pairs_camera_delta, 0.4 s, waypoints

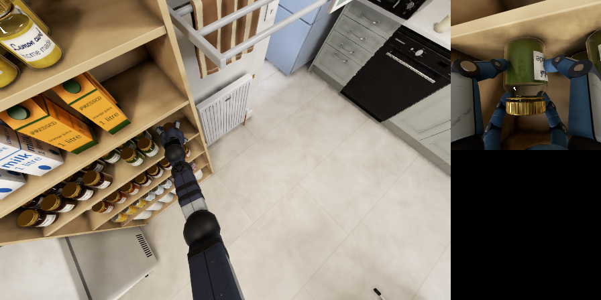R -260 -87 778, -34 -40 85, -81 -33 -49, 66, tips 0 -45 145, 43 0 145, 1 37 146, -37 -2 146. Base. Head -13 68. Camera 1737, 0 -37 -93

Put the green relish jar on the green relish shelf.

position x=+0 y=+0 z=+0 rotation rx=+0.1 ry=-0.1 rz=+0.0 grip=+3 thumb thumb_x=+0 thumb_y=-2 thumb_z=-1 index index_x=+2 index_y=+0 index_z=+0 middle middle_x=+0 middle_y=+2 middle_z=+0 ring ring_x=-1 ring_y=+0 ring_z=+0 | base forward=+0 left=-1 turn_left=-0.1
